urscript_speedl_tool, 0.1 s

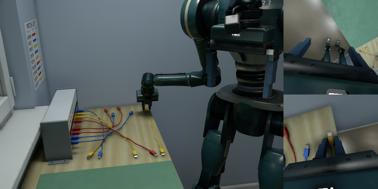R 5 587 1469, -5 87 49, 99 0 11, 23. L 191 188 573, 0 100 0, -73 0 68, 110. Base. Camera 615, -1 33 94, 100 4 0

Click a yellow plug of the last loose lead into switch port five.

speedl(in_tool([-0.009, 0.002, 0.023, 0.00, 0.00, 0.00]), a=5) # right
rq_move(202) # right
speedl(in_tool([0.000, 0.000, 0.000, 0.00, 0.00, 0.00]), a=5) # left
rq_move(0) # left
set_base([0.000, 0.000, 0.00])
